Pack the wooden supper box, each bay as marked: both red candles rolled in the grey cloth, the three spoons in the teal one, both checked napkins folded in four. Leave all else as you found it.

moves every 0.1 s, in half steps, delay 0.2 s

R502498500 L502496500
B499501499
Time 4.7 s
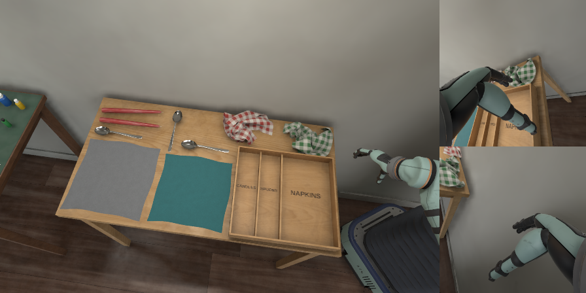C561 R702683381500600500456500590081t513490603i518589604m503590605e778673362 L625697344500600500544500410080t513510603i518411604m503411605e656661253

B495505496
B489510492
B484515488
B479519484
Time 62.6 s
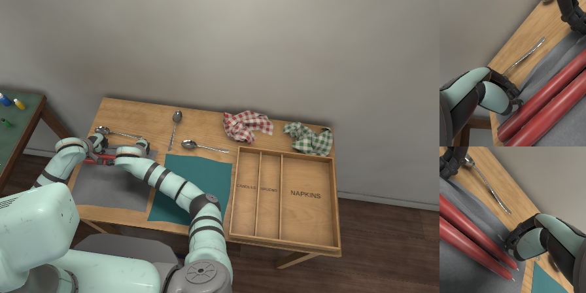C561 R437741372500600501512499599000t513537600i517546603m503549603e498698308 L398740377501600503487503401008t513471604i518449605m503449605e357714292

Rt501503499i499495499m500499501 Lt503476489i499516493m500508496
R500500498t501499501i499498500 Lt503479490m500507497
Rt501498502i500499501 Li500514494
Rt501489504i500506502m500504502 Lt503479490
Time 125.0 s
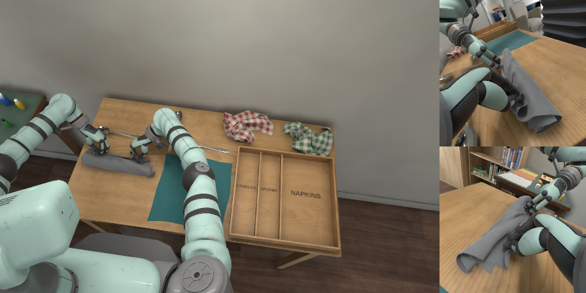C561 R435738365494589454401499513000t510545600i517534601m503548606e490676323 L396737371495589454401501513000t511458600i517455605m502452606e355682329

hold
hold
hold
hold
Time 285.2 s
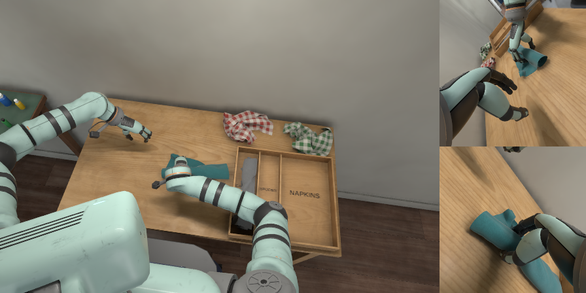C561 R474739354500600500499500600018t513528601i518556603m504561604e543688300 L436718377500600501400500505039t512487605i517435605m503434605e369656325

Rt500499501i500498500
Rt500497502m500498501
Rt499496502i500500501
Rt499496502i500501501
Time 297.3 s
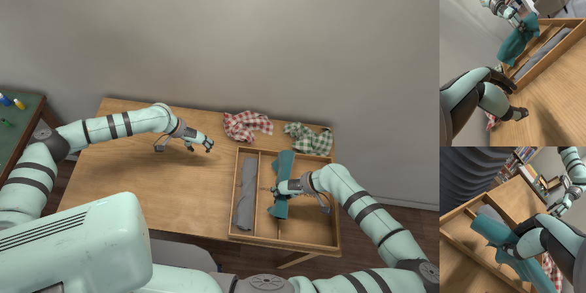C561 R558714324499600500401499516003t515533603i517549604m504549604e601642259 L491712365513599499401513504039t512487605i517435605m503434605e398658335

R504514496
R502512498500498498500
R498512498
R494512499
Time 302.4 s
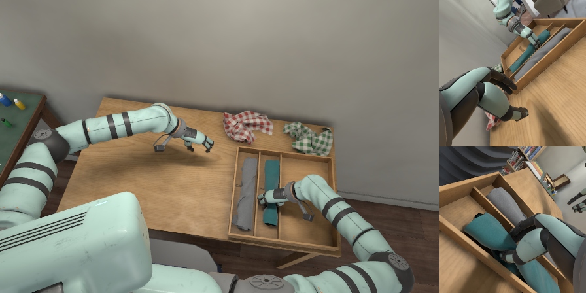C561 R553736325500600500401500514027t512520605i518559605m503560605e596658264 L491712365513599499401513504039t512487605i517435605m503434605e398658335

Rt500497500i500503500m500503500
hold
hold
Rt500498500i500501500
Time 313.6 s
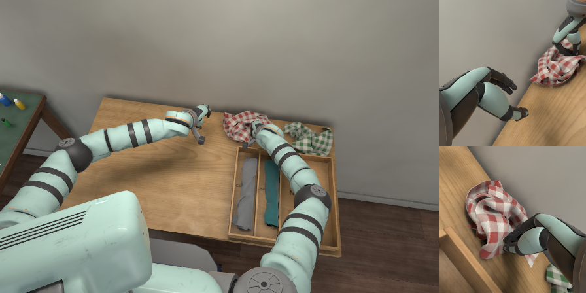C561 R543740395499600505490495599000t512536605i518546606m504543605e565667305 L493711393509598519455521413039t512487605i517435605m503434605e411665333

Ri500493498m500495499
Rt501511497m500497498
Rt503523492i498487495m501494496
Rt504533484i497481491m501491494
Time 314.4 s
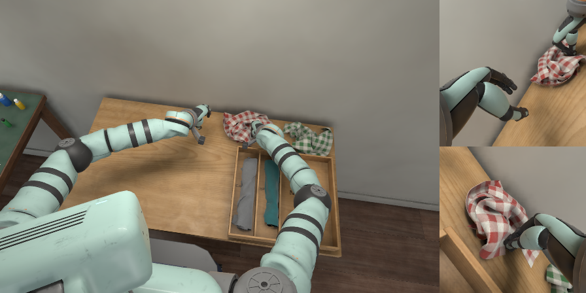C561 R543740395499600505490495599000t511542604i518541605m502540605e565667305 L493711393509598519455521413039t512487605i517435605m503434605e411665333

Rt506527485i497482490
hold
hold
Rm502492495
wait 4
Rt501492501i499500500m500503500
Rt500492501i500501501m500503501
Rt503515492i498488495m501495497
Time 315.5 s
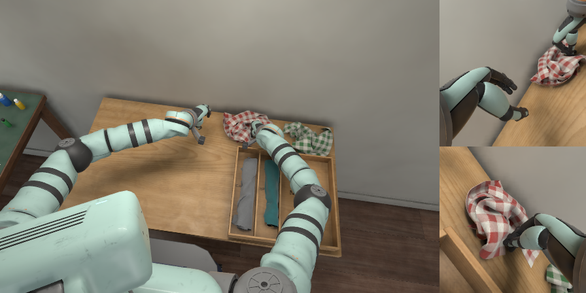C561 R543740395499600505490495599000t512544603i519542605m503539605e565667305 L493711393509598519455521413039t512487605i517435605m503434605e411665333

Rt504527486i497479490m501491495
Rt505528486i496479489m501491495
Ri496483491
hold
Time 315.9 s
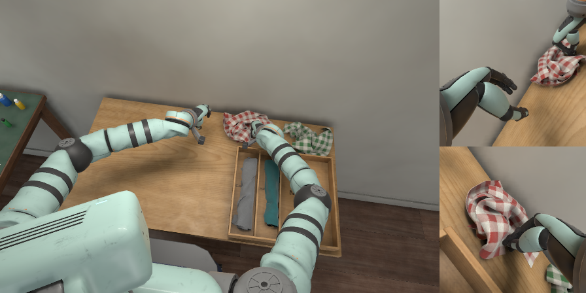C561 R543740395499600505490495599000t512544603i519540605m504539604e565667305 L493711393509598519455521413039t512487605i517435605m503434605e411665333

Ri497482490
hold
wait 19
R498488496
R498480496
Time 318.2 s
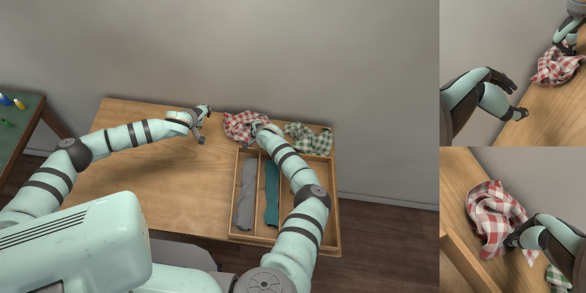C561 R543740395499600505490495599000t512546603i518541605m504539605e565667305 L493711393509598519455521413039t512487605i517435605m503434605e411665333

R498470496
R500464496
R501466494
R499474494t500491502i500501501m499502501
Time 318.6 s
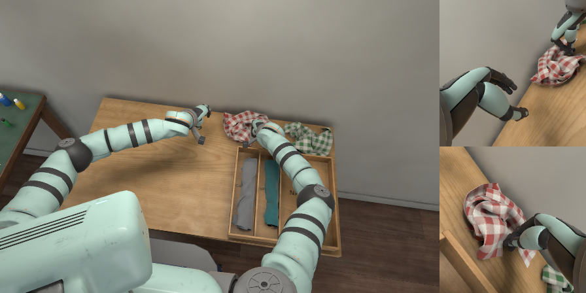C561 R543736395499600505490495599000t512546603i518541605m504539605e567666304 L493711393509598519455521413039t512487605i517435605m503434605e411665333

R498484496t499491501
R498492498i501501500
Rt499494500i501499500
Rt499496500i501499500
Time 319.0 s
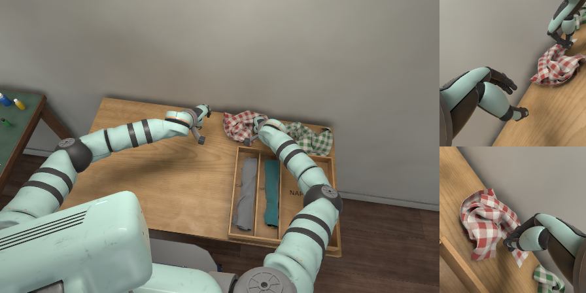C561 R543731394499600505490495599000t512544603i519543606m503540605e569663304 L493711393509598519455521413039t512487605i517435605m503434605e411665333

Rt499497500i500498500
Rt498497500i500499500
R496496498t498494501i501501501m499503501
R494496497t498492501i501503501m499505501
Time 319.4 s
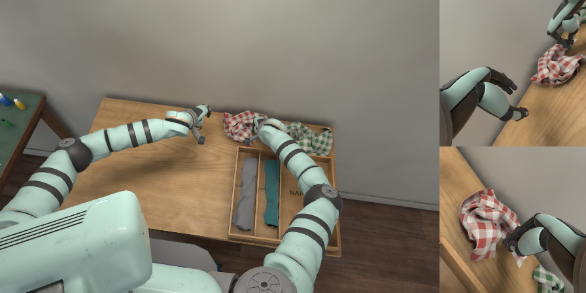C561 R543731395499600505490495599000t512542601i520541605m503539605e569663304 L493711393509598519455521413039t512487605i517435605m503434605e411665333

R494494497500502498500t497484501i501510502m499509501
R494494497t497489502i501508502m500507502
R494494497498502500500t498487501i500508501m500509501
R492494495t500496500i500505500m501504500
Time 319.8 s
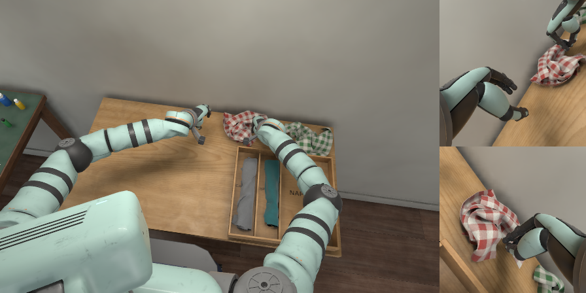C561 R543731395500600505491495599002t510531602i521546607m502546605e569663304 L493711393509598519455521413039t512487605i517435605m503434605e411665333

R492494495500502500500t501493501i499510500m500508500
R494494497500502500500t501498501i499505500m500502500
R492496497500502500500t501494501i499509499m500507500
R492496497500502500500t501499501i499502499m500502500
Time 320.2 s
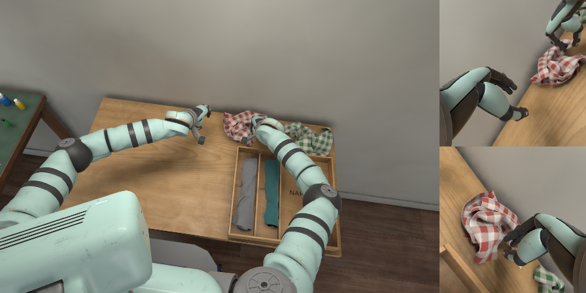C561 R542730394500600504493496600015t510525603i520552607m503553606e569663304 L493711393509598519455521413039t512487605i517435605m503434605e411665333

R492494497t501494501i499507499m501507500
R492494497500502500500t501498501i499502499m501502500
R492494497t501493500i499507499m500507499
R492494495498502500500t501499500i499501499m500501499
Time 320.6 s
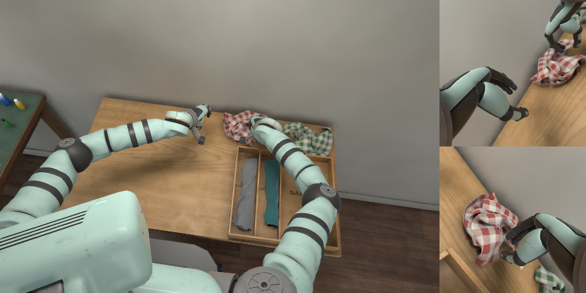C561 R540730394500600504494496600025t511520604i519558606m503558606e569663304 L493711393509598519455521413039t512487605i517435605m503434605e411665333

R494496495t501494501i500506500m500506500
R494498497t501490501i500510500m500510500
R494506497t501488500i500512500m500512500
R494516497
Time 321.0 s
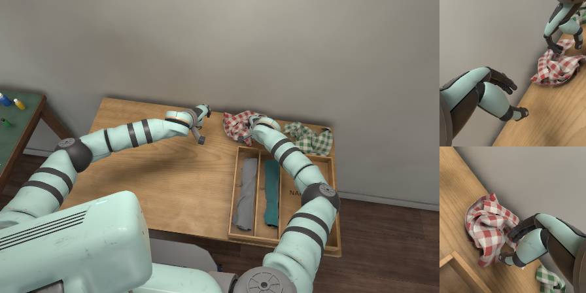C561 R539730394500600503495497600037t512514605i518564606m503564605e568663305 L493711393509598519455521413039t512487605i517435605m503434605e411665333

R492528497
R492534497
R494530497
R496522496
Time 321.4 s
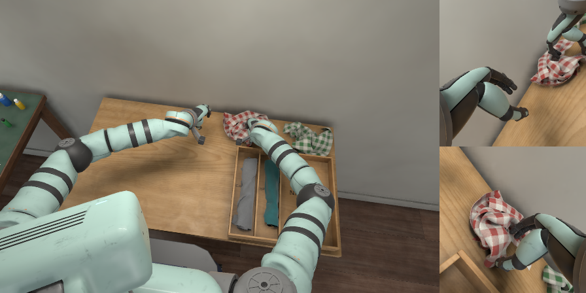C561 R538736394499600503495497600054t513506604i518572605m503573605e565667305 L493711393509598519455521413039t512487605i517435605m503434605e411665333

hold
R498500498
hold
Rt500505500i500498500m500499500
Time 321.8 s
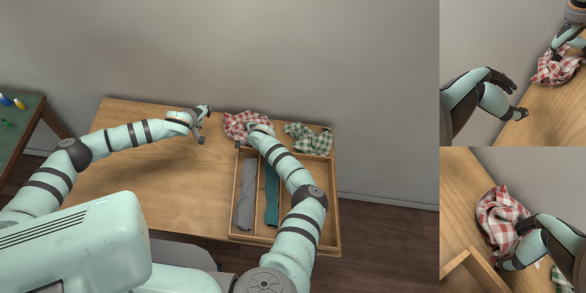C561 R538740394500600503495497600054t513506604i518572605m503573605e563668305 L493711393509598519455521413039t512487605i517435605m503434605e411665333

Rt500513500i500493500m500496500
Rt501520498i500488499m500494499
Rt501519497i500488499m500493499
Rt501517496i500488498m500492499
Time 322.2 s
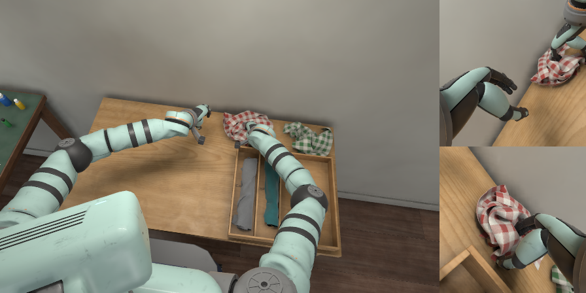C561 R538740394500600503495497600039t513516604i518566605m503569605e563668305 L493711393509598519455521413039t512487605i517435605m503434605e411665333

Rt500507499i500493499m500493500
Rt500501500i500497500
Rt499493502i500503501m500500501
Rt499487503i500507502m500503501
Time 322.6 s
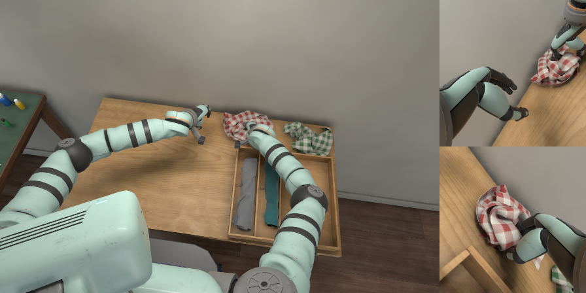C561 R538740394500600503495497600016t514530602i518555604m503561604e563668305 L493711393509598519455521413039t512487605i517435605m503434605e411665333

Rt499487503i500508501
hold
Rt500495500
Rt500496500
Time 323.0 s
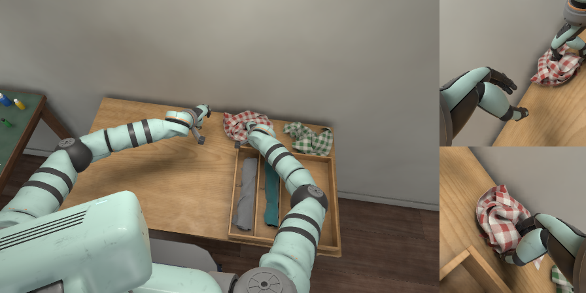C561 R538740394500600503495497600032t513518604i518563605m503564605e563668305 L493711393509598519455521413039t512487605i517435605m503434605e411665333

Rt500496500
Rt500502500
Rt501509499i500496500m500498500
Rt501518497i500490499m500495499
Rt502525493i499485497m500492498
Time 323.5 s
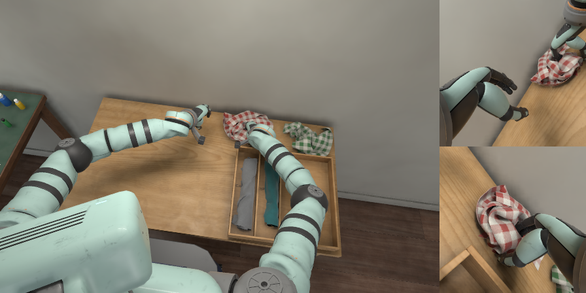C561 R538740394500600503495497600034t513517604i518564605m503564605e563668305 L493711393509598519455521413039t512487605i517435605m503434605e411665333

Rt502522493i499485496m500491498
Rt502516494i500488496m500491498
Rt501510496i500491497m500493498
Rt500506498i500493498m500495499
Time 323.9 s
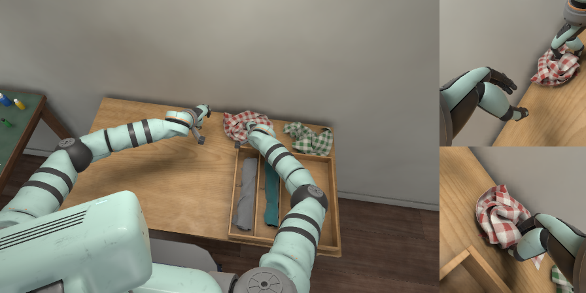C561 R538740394500600503495497600001t514539599i517550603m503555603e563668305 L493711393509598519455521413039t512487605i517435605m503434605e411665333

Rt501510496i499489497m501495499
hold
Rt500509497i500490497
Rt500505499i500492498m500497500
Rt499502500i500495498m500498500
Rt499499501i500496499
Rt499497501i500498499m500499500
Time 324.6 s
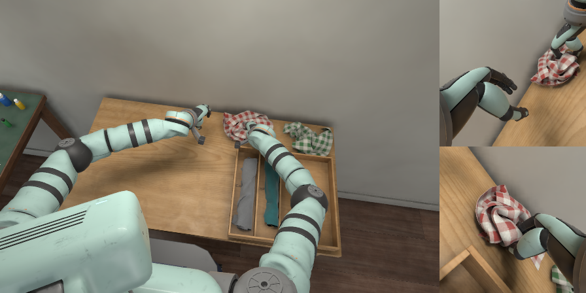C561 R538740394500600503495497600000t514539601i517550604m504551604e563668305 L493711393509598519455521413039t512487605i517435605m503434605e411665333

Rt499496501i500500501
Rt499496502m499501501
Rt499496502i500502501
Rt500499501i500499500m500500501
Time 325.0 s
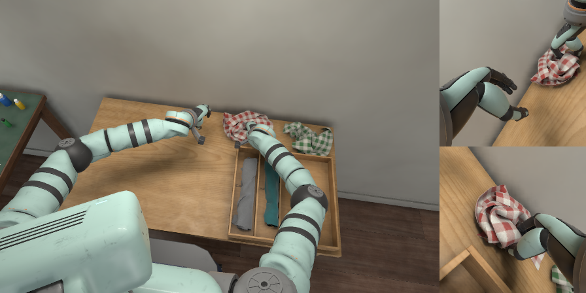C561 R538740394500600503495497600005t513533603i517550605m503551605e563668305 L493711393509598519455521413039t512487605i517435605m503434605e411665333

Rt501510497i500493498m500496499
Rt503520491i500486495m501492497
Rt503524488i499484493m500491496
Rt503523488i499485493m500491496
hold
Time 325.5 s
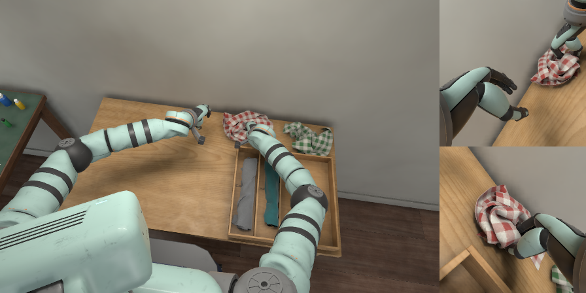C561 R538740394500600503495497600000t513536603i517547604m504548604e563668305 L493711393509598519455521413039t512487605i517435605m503434605e411665333

R498492498
R498484496t503523488i497485493
R498472496t503520489m501495498
R496460496
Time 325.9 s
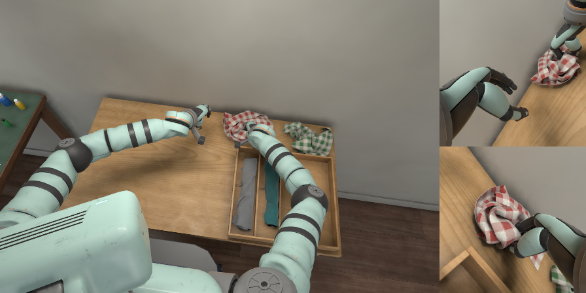C561 R538739394500600503495497600000t513540602i521546604m503544603e564668305 L493711393509598519455521413039t512487605i517435605m503434605e411665333

R496452496m501494498
R496454496
R496462498t503519489
R496476498
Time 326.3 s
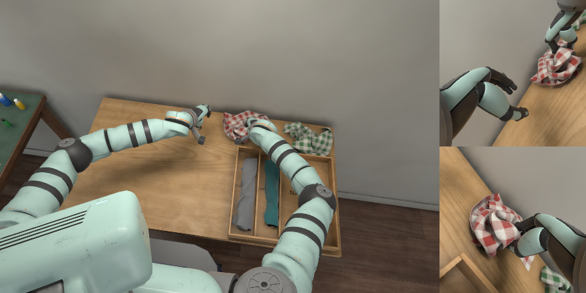C561 R537731394500600503495497600000t513541601i522545604m504544603e567665304 L493711393509598519455521413039t512487605i517435605m503434605e411665333

hold
hold
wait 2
R494482495502500500500 L486496495497498494500
R493464493504498500500e512482501 L473494492491498489500
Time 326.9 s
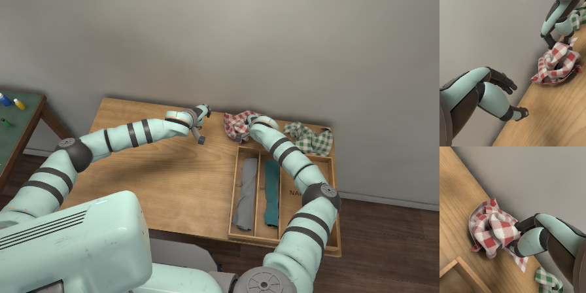C561 R537727394500600503495497600000t513541601i522545604m504544603e569663304 L493711393509598519455521413039t512487605i517435605m503434605e411665333

R491454493504496500500 L465494489491498489500
R489446493504494500500 L459492490491498489500
R489442493 L455494488491498489500
R487438493502496500500i494485493 L453492486491498489500
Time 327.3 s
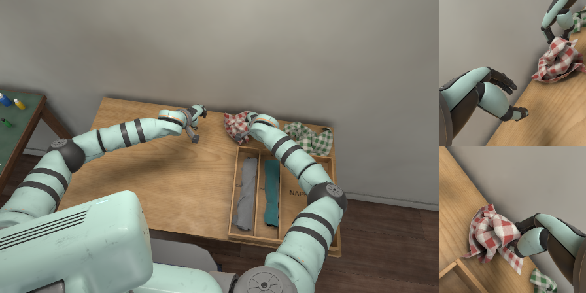C561 R536720393499600506493494600000t513541601i522545604m504544603e573658303 L488711391516598514458519411039t512487605i517435605m503434605e402667332

R485434491504494500500m500494497 L451492486491498489500
R485434491504494500500 L451494488491498489500
R487436491502496500500t503520489 L453494488489498489500
R485438491502496500500 L455492486489498489500
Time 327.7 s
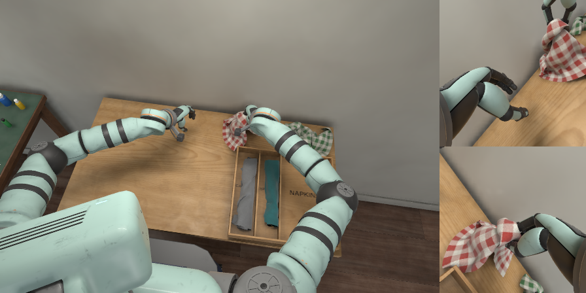C561 R533707392499600509489491599000t513541601i522545604m503544604e576652303 L478710389524597507461517410039t512487605i517435605m503434605e390667330

R481442490504494500500 L459492484491498489500
R479442490504492500500 L461494484493498487500
R479442488502492502500m501493497 L463494485493498487500
R475442486502492502500 L463492483491498487500
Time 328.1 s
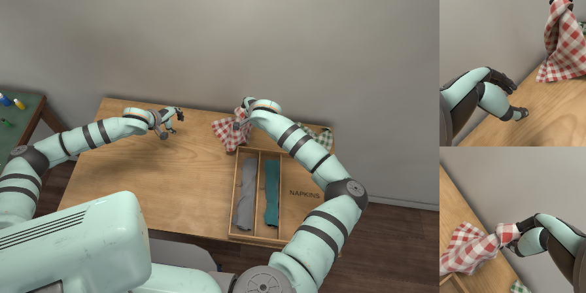C561 R529694390499599511485489598000t512541601i522546605m503544604e578647302 L468709386532595501464513408039t512487605i517435605m503434605e380667326

R471444483502492500500 L463492483491498487500
R469444485502492500500i495484492e497468508 L465492483491498487500e463488483
R467444485502494500500 L465492485493498485500e463488483
R465444483502494502500 L465494483493498485500
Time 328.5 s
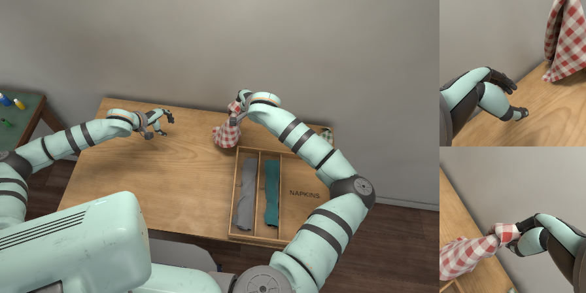C561 R524682387498599513479487597000t513541602i521546605m503544604e579640303 L461707383541591496467511406039t512487605i517435605m503434605e371665322

R466446481502492502500i498482492 L467492483491498487500
R465446483504492500500 L469492485491498487500
R467448483504492500500 L471492485493498487500
R465448483502492502500t505521488i499482491 L473494484493498487500m500501500
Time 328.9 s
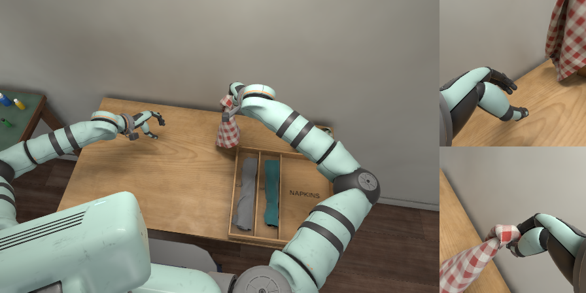C561 R516670384496599515474485595000t511541602i518547605m503545604e578635305 L453706379551586491469509405039t512487605i517435605m503434605e363663317

R464448481502492502500 L475494484491500487500
R462450478502490500500 L473494484491500487500t500499500i500501500
R458450478502490500500 L473492486493500487500
R456448478502492500500 L475492486493502489500
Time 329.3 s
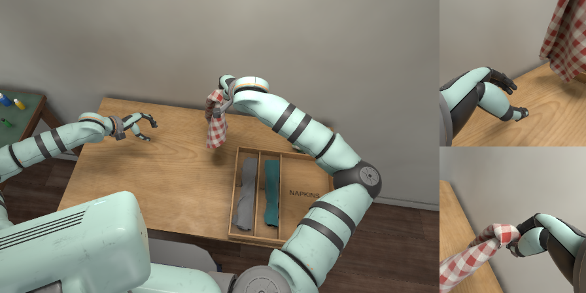C561 R508659381494598517468482593000t511541602i517547605m503544605e576630306 L448705376559580487471506404039t512487605i517435605m503435605e357661313

R454450476502492502500 L477494484493502489500m500501500
R456452476500490502500 L479494484493500487500t500499500i500501500
R460454478500490502500 L481494486493500487500
R464460479502490500500 L483494488493500489500
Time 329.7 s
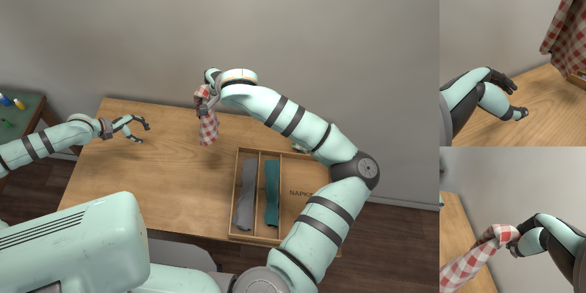C561 R498649376493598517462481591000t511541602i517547605m503544604e572624309 L442704373566573482471503404037t513486605i517436605m503435605e352658309

R469468483502490500500 L487494491493500489500t500499500m500501500
R479474486502492502500 L491496493493502489500
R491484491 L496496496495502491500
R498494496
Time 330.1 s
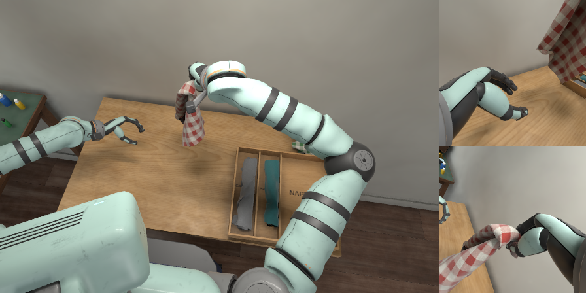C561 R490642373492598518456480588000t511541602i517547605m503544604e569620311 L439703371571567479471501404036t513485605i517436605m504436605e350659307

hold
L502498496
hold
hold
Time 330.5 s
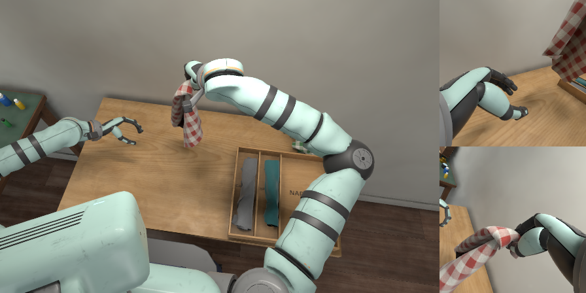C561 R489640372491598518455480587000t511541602i517547605m503544604e568620311 L438703371574564477470500404035t513485605i517436605m504437605e350661305

R502498496 L502496496
R504498496 L504496496
R504498498
hold
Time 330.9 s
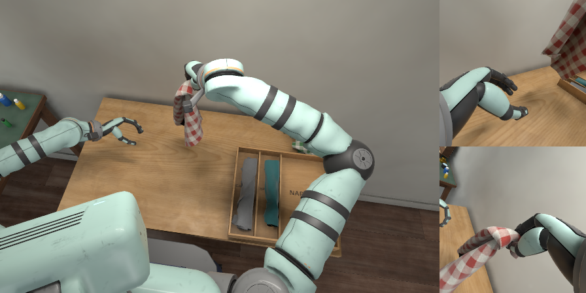C561 R489640372491598518455480587000t511541602i517547605m503544604e568620311 L438703371574564477470500404035t513485605i517436605m504437605e350661306

hold
hold
hold
hold
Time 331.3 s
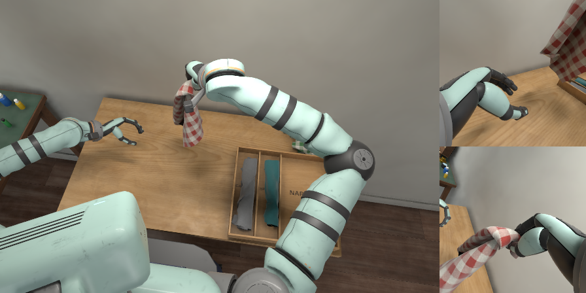C561 R489640372491598518455480587000t511541602i517547605m503544604e568620311 L439703371574564477470500404035t513485605i517436605m504437605e350661306

hold
hold
hold
hold
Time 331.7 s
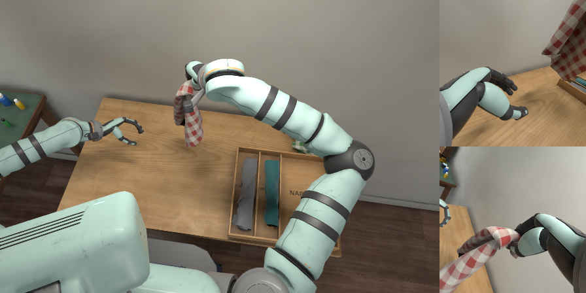C561 R489640372491598518455480587000t511541602i517547605m503544604e568620311 L439703371574564477470500404035t513485605i517436605m504437605e350661306

hold
hold
hold
hold
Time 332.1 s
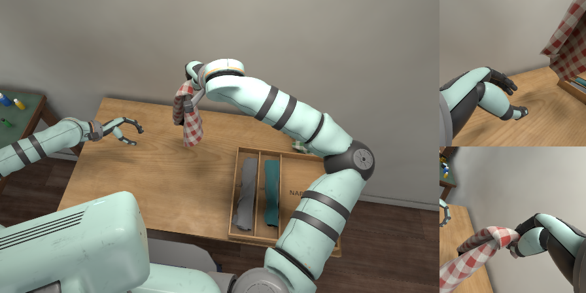C561 R489640372491598518455480587000t511541602i517547605m503544604e568620311 L439703371574564477470500404035t513485605i517436605m504437605e350661306

hold
hold
hold
hold
